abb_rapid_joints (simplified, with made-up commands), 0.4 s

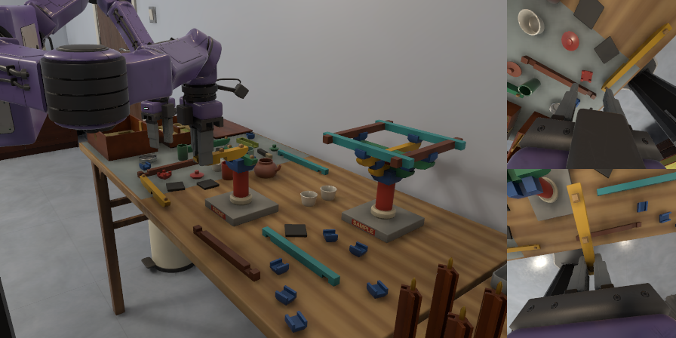R joints 87 58 93 118 -56 -110 -101, 439 -203 1005, 0 1 -100, 28 -96 -1, 15. L joints 131 38 28 125 -63 -54 29, 401 199 925, 0 0 -100, -76 -65 0, 49. Torso joints 806. Base. Camera 271 -1027 1304, 30 88 -36, 95 -32 0
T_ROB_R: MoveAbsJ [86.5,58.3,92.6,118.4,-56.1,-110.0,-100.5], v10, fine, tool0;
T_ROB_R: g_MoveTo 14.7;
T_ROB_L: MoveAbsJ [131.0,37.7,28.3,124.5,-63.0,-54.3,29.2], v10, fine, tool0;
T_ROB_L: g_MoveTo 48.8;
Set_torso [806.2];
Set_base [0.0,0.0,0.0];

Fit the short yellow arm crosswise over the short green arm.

T_ROB_R: MoveAbsJ [86.9,54.2,92.1,115.3,-56.1,-110.0,-99.6], v50, fine, tool0;
T_ROB_R: g_MoveTo 7.8;
T_ROB_L: MoveAbsJ [128.7,38.0,27.1,123.2,-65.6,-52.5,28.2], v30, fine, tool0;
